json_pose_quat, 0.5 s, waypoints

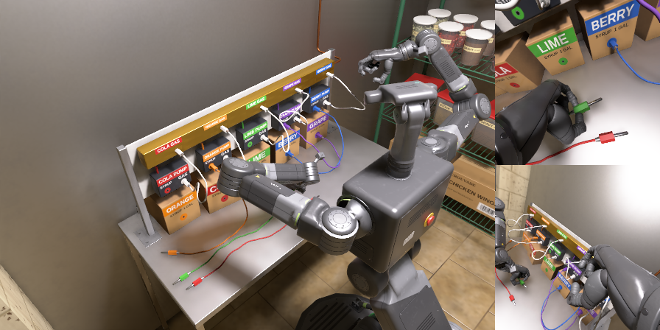R 337 -313 458, 21 43 -88, 78 47 41, 19, tips 16 23 106, 17 70 108, 6 44 74, -10 40 66, -22 39 59. L 395 -26 59, 0 -28 -96, -99 -16 5, 4, tips 19 -33 107, 19 -58 107, 6 -45 63, -10 -43 56, -22 -42 51. Base. Camera -347 760 1103, 61 -46 -64, -64 -77 -6
{"right": {"position": [0.337, -0.313, 0.458], "rotation": [0.010, -0.455, -0.856, -0.246], "gripper": 0.019, "thumb": [0.016, 0.023, 0.106], "index": [0.017, 0.070, 0.108], "middle": [0.006, 0.044, 0.074], "ring": [-0.010, 0.040, 0.066], "little": [-0.022, 0.039, 0.059]}, "left": {"position": [0.395, -0.026, 0.059], "rotation": [0.108, 0.756, -0.639, 0.093], "gripper": 0.004, "thumb": [0.019, -0.033, 0.107], "index": [0.019, -0.058, 0.107], "middle": [0.006, -0.045, 0.063], "ring": [-0.010, -0.043, 0.056], "little": [-0.022, -0.042, 0.051]}, "base": [0.000, 0.000, 0.000]}

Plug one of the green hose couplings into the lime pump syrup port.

{"right": {"position": [0.337, -0.312, 0.457], "rotation": [0.010, -0.455, -0.856, -0.245], "thumb": [0.017, 0.023, 0.107], "index": [0.017, 0.071, 0.108], "middle": [0.007, 0.043, 0.074], "ring": [-0.010, 0.040, 0.065]}, "left": {"position": [0.380, -0.014, 0.116], "rotation": [0.321, 0.821, -0.460, 0.105], "gripper": 0.000, "thumb": [0.020, -0.046, 0.098], "index": [0.021, -0.044, 0.100], "ring": [-0.010, -0.043, 0.055]}}
